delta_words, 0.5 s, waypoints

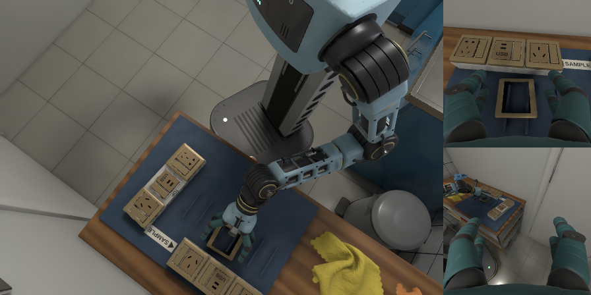R -240 579 606, -9 49 -87, -100 -5 7, 112, tips 19 -66 131, 19 66 131, -19 66 131, -19 -66 131. L 23 912 -10, -38 67 -64, -86 -1 50, 98, tips 19 57 131, 19 -57 131, -19 -58 131, -19 57 131. Base. Camera 987, 2 96 27, 100 -2 0

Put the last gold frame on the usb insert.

R right 0 tipaway 0 L down 34 near 1 tipaway 0 open 1t500500500i500500500m500500500r500501500 B500500500
